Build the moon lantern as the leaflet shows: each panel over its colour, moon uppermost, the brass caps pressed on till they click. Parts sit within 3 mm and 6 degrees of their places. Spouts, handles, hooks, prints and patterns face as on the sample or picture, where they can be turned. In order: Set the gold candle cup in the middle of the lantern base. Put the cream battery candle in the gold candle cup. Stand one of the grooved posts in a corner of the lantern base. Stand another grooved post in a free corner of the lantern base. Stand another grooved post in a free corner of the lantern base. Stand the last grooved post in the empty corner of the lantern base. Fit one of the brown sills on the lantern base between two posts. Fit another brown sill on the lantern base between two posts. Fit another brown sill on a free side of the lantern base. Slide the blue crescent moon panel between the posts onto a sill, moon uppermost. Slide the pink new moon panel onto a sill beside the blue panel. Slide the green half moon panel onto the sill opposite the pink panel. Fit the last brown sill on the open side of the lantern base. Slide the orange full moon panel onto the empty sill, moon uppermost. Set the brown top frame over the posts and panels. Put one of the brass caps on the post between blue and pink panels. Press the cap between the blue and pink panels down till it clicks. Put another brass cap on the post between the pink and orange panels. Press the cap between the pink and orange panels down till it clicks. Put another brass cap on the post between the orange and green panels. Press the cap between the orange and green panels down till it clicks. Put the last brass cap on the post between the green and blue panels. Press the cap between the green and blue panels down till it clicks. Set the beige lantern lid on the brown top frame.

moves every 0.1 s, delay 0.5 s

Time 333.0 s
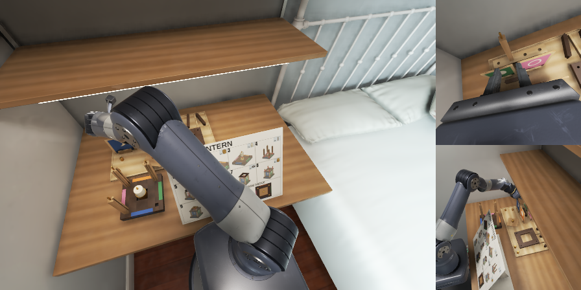C553 R398643395482569570597501524034e469559310

hold
hold
hold
hold
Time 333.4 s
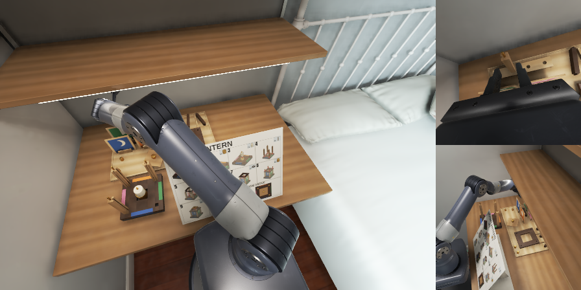C553 R396645407480571568596500528034e468569319

R502498499
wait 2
R501499499
hold
R501500500
R499503504
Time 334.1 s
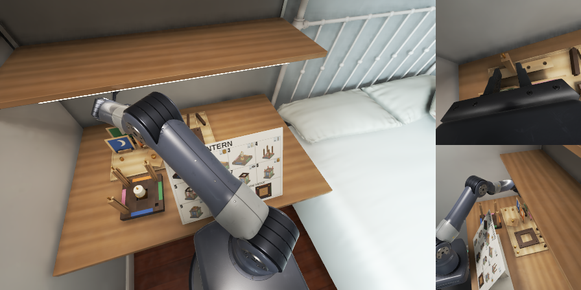C553 R396645407480571568596500528034e468569319

R497508509
R496513514
R495516516
R496514514
R497509510
R499504506
hold
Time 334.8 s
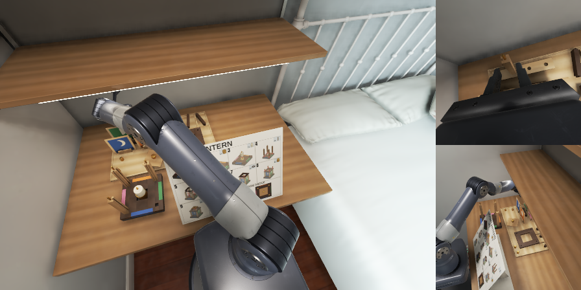C553 R395647409480571568596500528034e467572321

hold
R502499499500500501466
R501499499
hold
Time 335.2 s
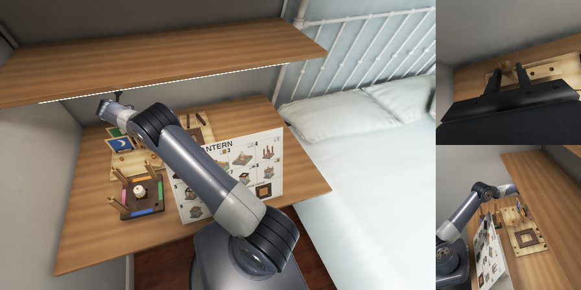C553 R393653415480571568596500528034e465581325

hold
hold
hold
hold
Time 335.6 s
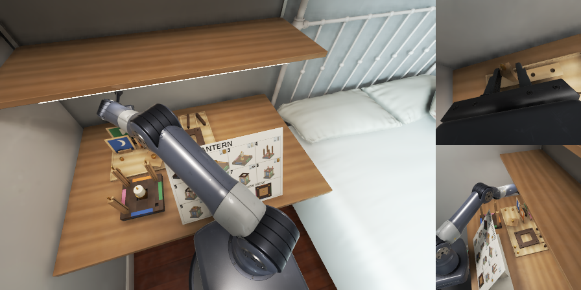C553 R393654416480571568596500528030e465582325

hold
R501491499
R501483499
R498481497
R494485494500499502500
R487490489500498504500
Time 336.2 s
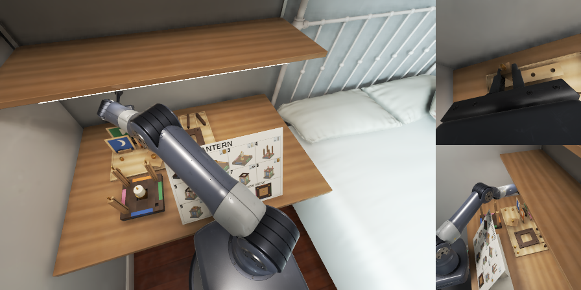C553 R393654416480571568596500528017e465582325

R479492483499497506500
R470491474498496509500
R465488466497495511500
R466488461496495511500
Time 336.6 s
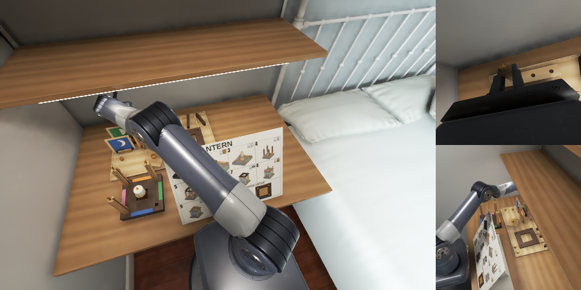C553 R392648415479571568596501528017e465579324

R470489459495496509500
R478491456494498506500
R488491455494500503500
R505492458496502500500
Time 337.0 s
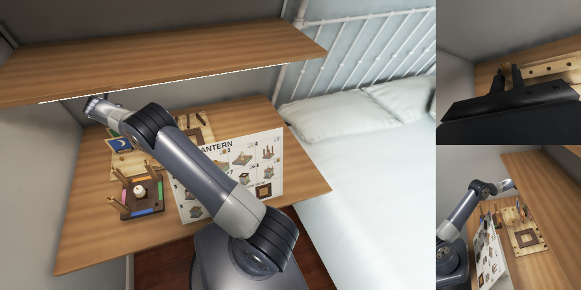C553 R381644406468569565594512533017e464577321

R521492461499504496500
R533491464502506494500
R539490466503507493500
R543490467503507493500
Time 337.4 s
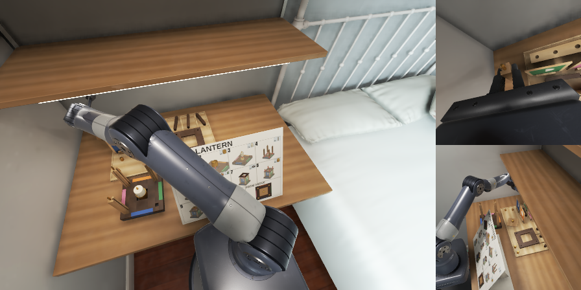C553 R369640388458570558590525536017e461573313

R544490468504507493500
R545490467504507492500
R544490466503507492500
R543490467503507492500
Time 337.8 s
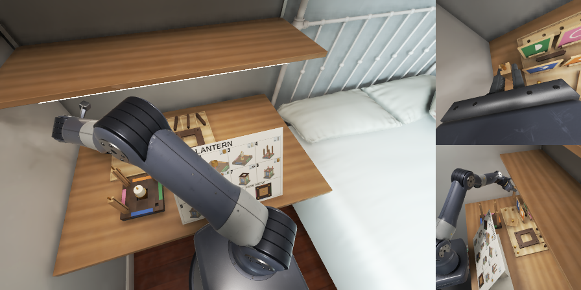C553 R378637371466572561593520529017e465560303

R544490467503506492500
R542490466503505494500
R541490465503503496500
R540491464502501498500
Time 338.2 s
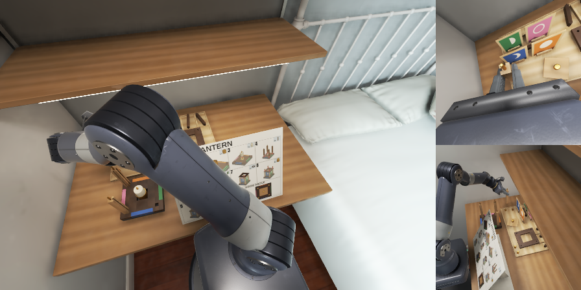C553 R396633357479571567597509521017e474547293

R537493464502499499500
R531497468501497500500
R527502471501497501500
R525516474500497501500
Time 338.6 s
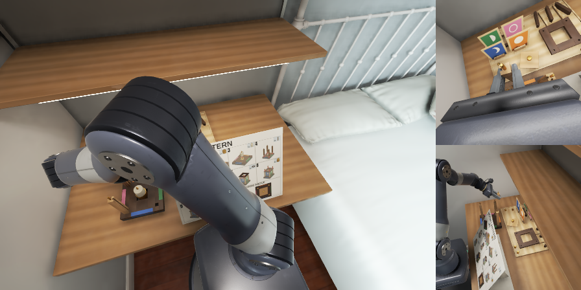C553 R414629342491569571599499513017e483538284

R523528477499496501500
R523534480497496500500
R521533484497497500500
R517527489498498499500
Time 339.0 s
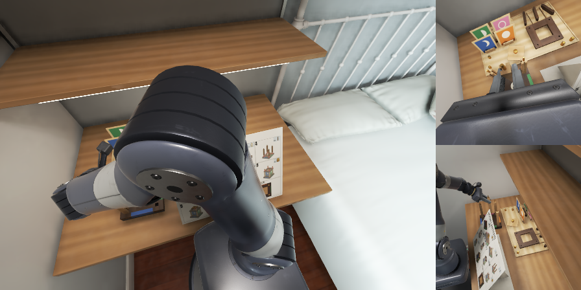C553 R428627327489567573599499516017e495531276

R511517493498499499500
R506508497
hold
hold
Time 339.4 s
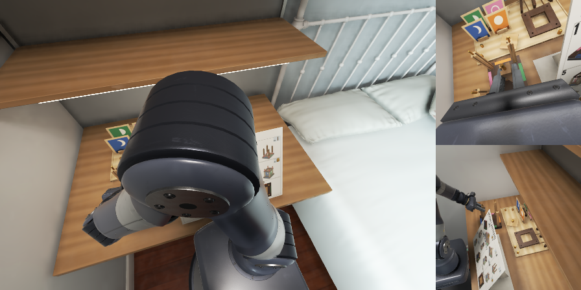C552 R437637318485568572598500521017e497530273

hold
hold
hold
R501500501
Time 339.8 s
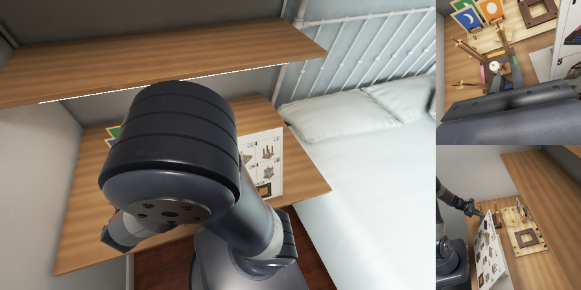C553 R442646314484570569597500523017e493532272

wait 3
R501503500500500501500
R502507500500500502500
R502508500
R502507500
R501506500
R501505500
hold
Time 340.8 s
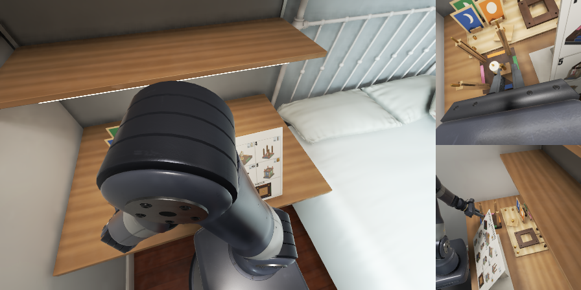C553 R442646314483570569597500523017e493532272

hold
hold
R501505501
R501508501
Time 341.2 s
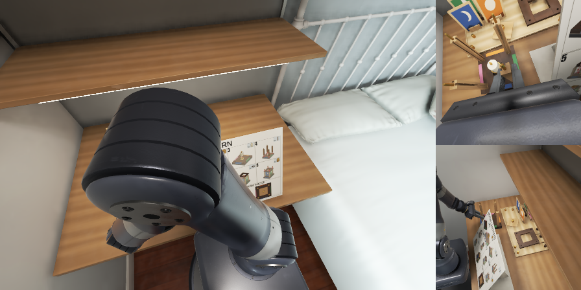C552 R442650314483570569597501523017e490533272

R500510502
R500510502
R501508502
hold
hold
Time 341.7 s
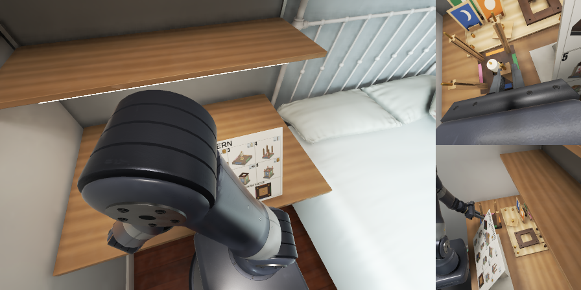C552 R442651314482570570597501523017e488534272

R501503501
R501500501499500500513
hold
hold
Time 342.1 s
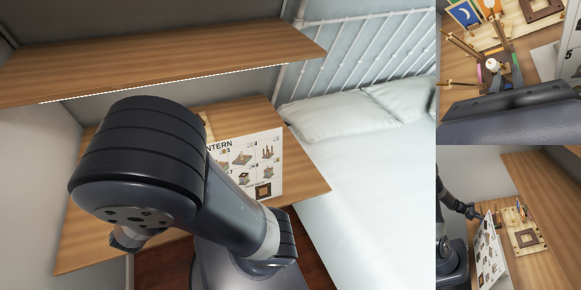C552 R442653314482569570597501523017e486535272

R501499500
hold
R501499500500500501500
hold
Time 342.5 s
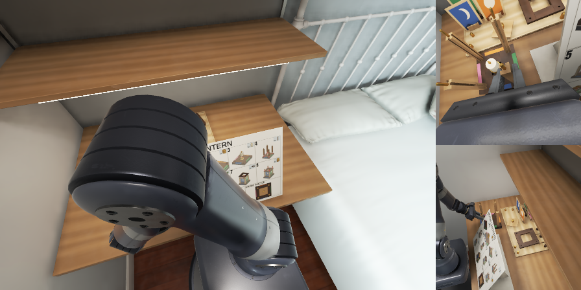C553 R442652314482569570597501523024e487535272

hold
R502493495
R503485490
R504478487501499500500
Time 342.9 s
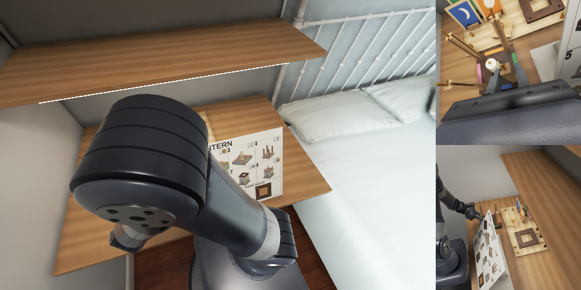C553 R442652314482570570597501523030e487535272

R503475488503498499495
R499470493505497500500
R493467500506496501500
R483467510504498502500
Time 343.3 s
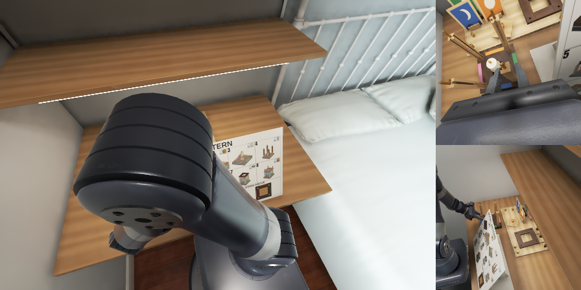C553 R442650313482569570597502523030e488534272

R476470518502501502500
R478481526500503499500
R482491533500504495500
R487501541499505491500
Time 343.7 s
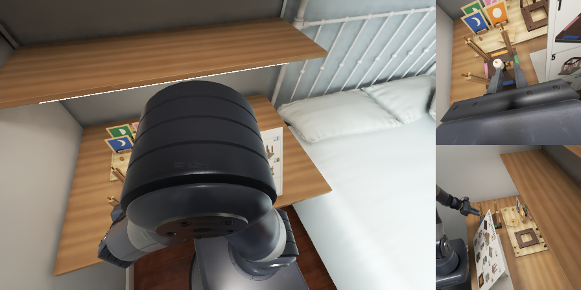C552 R442639309479566573596501527025e498530269

R492507547497506488500
R498512548495506487500
R503516549494506486500
R509518548492505486500
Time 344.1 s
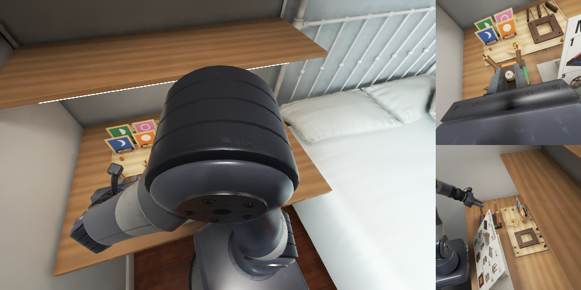C552 R433628318481564574597499525025e502528272

R513519546491505487500
R515520546490504488500
R515520545490503490500
R515520544490502492500
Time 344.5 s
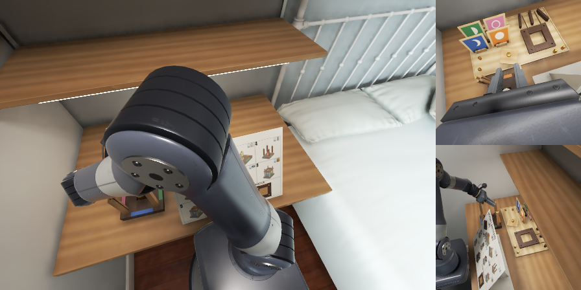C553 R430631335498569572597485518025e492533280

R517520544489502493500
R518520542488501494500
R519521542488500496500
R520521540488499497500
